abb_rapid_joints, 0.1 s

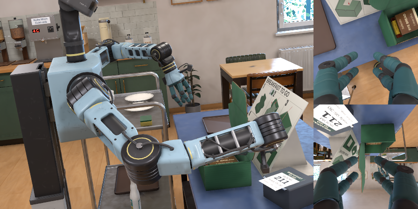R joints 34 60 -21 77 119 -86 -167, 515 -314 1056, 17 84 -52, -98 20 0, 31, tips 19 -23 131, 19 24 131, -19 24 131, -19 -24 131. L joints 106 72 -102 126 -93 69 -64, 460 215 1070, 33 -20 -92, -50 -87 1, 29, tips 19 22 130, 19 -23 131, -19 -23 130, -19 23 130. Torso joints 758. Base. Camera 79 -1315 1511, 16 95 -27, 98 -19 -10
T_ROB_R: MoveAbsJ [34.0,59.6,-21.3,76.6,118.9,-86.2,-167.0], vmax, fine, tool0;
T_ROB_R: g_MoveTo 31.0;
T_ROB_R: Set_thumb [18.6,-23.1,130.9];
T_ROB_R: Set_index [18.6,24.1,130.8];
T_ROB_R: Set_middle [-18.6,24.1,130.8];
T_ROB_R: Set_ring [-18.6,-24.1,130.8];
T_ROB_L: MoveAbsJ [105.8,71.6,-101.7,125.7,-93.4,68.9,-64.2], vmax, fine, tool0;
T_ROB_L: g_MoveTo 28.9;
T_ROB_L: Set_thumb [18.6,22.1,130.3];
T_ROB_L: Set_index [18.6,-23.0,130.5];
T_ROB_L: Set_middle [-18.6,-23.0,130.4];
T_ROB_L: Set_ring [-18.6,23.0,130.4];
Set_torso [758.3];
Set_base [0.0,0.0,0.0];

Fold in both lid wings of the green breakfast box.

T_ROB_R: MoveAbsJ [38.5,54.6,-24.4,74.2,114.8,-85.9,-166.3], vmax, fine, tool0;
T_ROB_R: g_MoveTo 32.8;
T_ROB_R: Set_thumb [18.6,-24.9,130.8];
T_ROB_R: Set_index [18.6,24.9,130.7];
T_ROB_R: Set_middle [-18.6,24.8,130.7];
T_ROB_R: Set_ring [-18.6,-24.9,130.7];
T_ROB_L: MoveAbsJ [105.0,70.8,-100.2,120.5,-87.0,68.0,-80.8], vmax, fine, tool0;
T_ROB_L: g_MoveTo 32.8;
T_ROB_L: Set_thumb [18.6,24.2,130.7];
T_ROB_L: Set_index [18.6,-23.8,130.9];
T_ROB_L: Set_middle [-18.6,-24.7,131.0];
T_ROB_L: Set_ring [-18.6,24.7,131.0];
Set_base [0.1,-0.2,0.0];
